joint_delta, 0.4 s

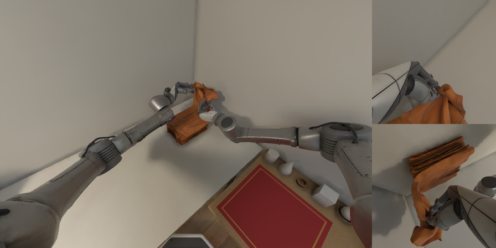R joints 56 48 -87 92 -40 -34 1, 759 -116 181, 99 -7 11, 12 84 -52, 0, tips 17 40 135, 26 54 135, 7 56 136, -11 50 130. L joints 49 18 -48 62 23 1 106, 846 -41 222, 20 -97 -12, -98 -19 -8, 0, tips 17 -44 135, 27 -58 136, 6 -57 136, -11 -51 132. Torso joints 753. Base. Head 0 46. Camera 138 -1 672, 69 0 -72, 0 -100 0

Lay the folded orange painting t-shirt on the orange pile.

R507500489504501497482500t502518493i497489496m499494497r500500500 L489502509510498506497500t502482493i496513495m500506497r500500500 B500500500
